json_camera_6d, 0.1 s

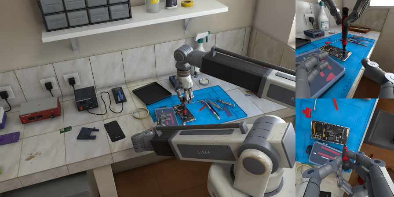R 168 11 1252, 7 81 59, 56 45 -69, 6, tips 0 -13 145, 12 11 146, -12 9 146. L 130 108 1253, 66 -29 69, 75 35 -56, 69, tips 0 44 145, 12 -42 147, -12 -43 147. Camera 896, -7 -81 -59
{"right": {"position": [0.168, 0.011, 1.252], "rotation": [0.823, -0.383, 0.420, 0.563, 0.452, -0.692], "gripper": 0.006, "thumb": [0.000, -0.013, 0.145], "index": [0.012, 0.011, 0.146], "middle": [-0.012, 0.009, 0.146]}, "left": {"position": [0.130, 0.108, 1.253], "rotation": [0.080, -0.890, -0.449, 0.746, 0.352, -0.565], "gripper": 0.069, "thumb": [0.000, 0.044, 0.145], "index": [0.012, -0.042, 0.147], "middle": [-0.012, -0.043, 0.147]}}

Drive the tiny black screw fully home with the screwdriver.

{"right": {"position": [0.168, 0.012, 1.253], "rotation": [0.823, -0.383, 0.420, 0.563, 0.451, -0.692], "gripper": 0.000, "thumb": [0.000, -0.005, 0.142], "index": [0.012, 0.003, 0.142], "middle": [-0.012, 0.005, 0.145]}, "left": {"position": [0.130, 0.108, 1.253], "rotation": [0.080, -0.890, -0.449, 0.746, 0.352, -0.565], "gripper": 0.070, "thumb": [0.000, 0.044, 0.145], "index": [0.012, -0.043, 0.147], "middle": [-0.012, -0.043, 0.147]}}
